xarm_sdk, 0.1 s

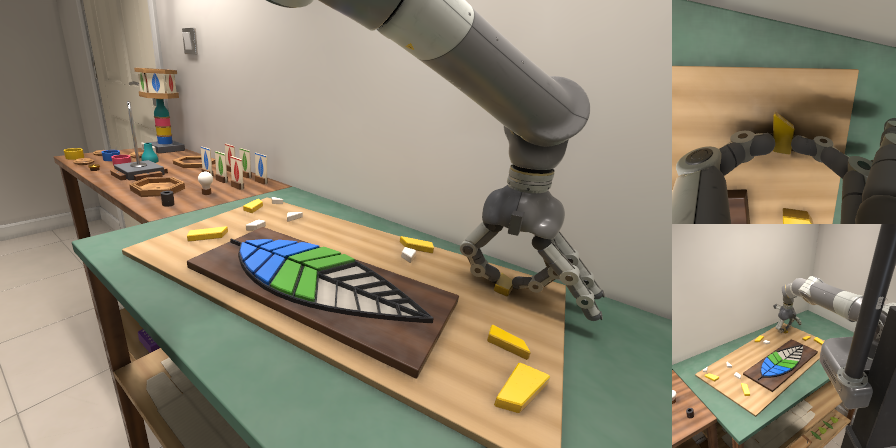R 814 121 26, 8 1 -100, 61 -79 4, 19, tips 0 -23 158, 30 125 157, 0 19 159, -30 123 158. Base. Camera 356 -275 339, 31 87 -39, 95 -31 6
arm.set_servo_cartesian([814.4, 120.9, 25.6, 177.5, -4.2, 37.8])
arm.set_gripper_position(106)
arm.move_thumb(0.0, -23.1, 157.6)
arm.move_index(30.3, 125.2, 156.6)
arm.move_middle(0.0, 19.1, 159.4)
arm.move_ring(-30.3, 123.2, 157.6)
base.move(0.0, 0.0, 0.0)

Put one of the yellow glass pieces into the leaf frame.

arm.set_servo_cartesian([814.4, 121.0, 25.5, 177.5, -4.2, 37.8])
arm.set_gripper_position(19)
arm.move_thumb(0.0, -14.1, 152.6)
arm.move_index(30.3, 118.2, 162.1)
arm.move_middle(0.0, 1.1, 150.4)
arm.move_ring(-30.3, 118.6, 162.8)
